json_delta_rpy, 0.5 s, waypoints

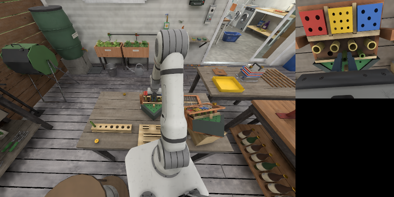R 513 -88 122, 0 0 -100, -32 -95 0, 14. Base. Head -17 50. Camera -2 127 789, 62 -19 -76, -29 -96 0

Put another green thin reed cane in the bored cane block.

{"arm": {"position": {"x": 0.3, "y": 0.0, "z": -9.9}, "rotation": {"roll": 0.1, "pitch": -0.2, "yaw": 0.0}, "grip": 0.08}}
